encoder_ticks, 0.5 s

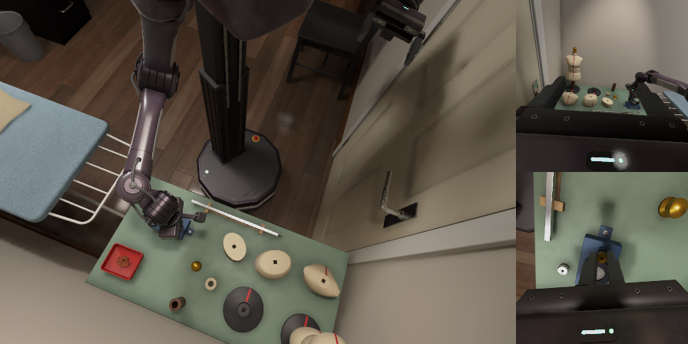R joints -17 7 44 88 -61 -70 147, 260 -456 65, 1 0 -100, 77 -63 0, 15. L joints -38 29 38 140 -65 31 -135, 327 150 483, 40 -91 -7, -91 -41 10, 110. Torso joints 931. Base. Camera 500 -417 886, -26 31 -92, 63 77 8
1851,2130,2551,3050,1359,1252,3715,15,1615,2375,2485,3646,1311,2396,507,110,931,0,0,2048

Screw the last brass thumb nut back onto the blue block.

1776,2330,2369,3030,1288,1424,3308,30,1617,2376,2482,3644,1311,2395,507,110,931,0,0,2048
